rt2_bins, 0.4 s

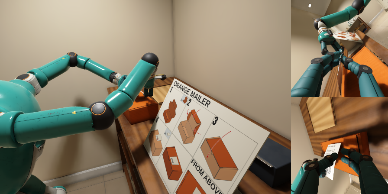R 664 22 997, 9 64 -77, -13 -75 -64, 6, tips 0 -12 145, 12 11 147, -12 11 146. L 606 97 1012, 22 -98 2, -55 -14 -83, 0, tips 0 9 145, 12 -4 147, -12 -6 146. Base. Camera 402 -857 1333, 26 89 -37, 95 -31 -8

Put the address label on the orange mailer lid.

0 129 130 128 128 128 125 242 128 128 128 128 128 128 128 128 128 124 128 116 127 152 128 255 128 128 128 128 128 128 128 128 128 128 128 128
